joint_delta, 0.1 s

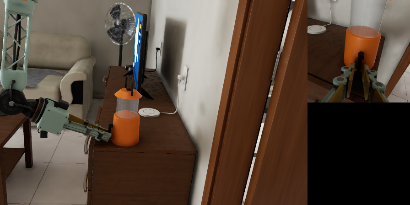R joints -70 75 116 50 -71 10, 518 641 37, 86 26 -44, 29 -96 0, 21. Torso joints 166. Camera 575 -318 505, 12 94 -32, 99 -10 10

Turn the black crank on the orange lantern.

R508502513458479584496
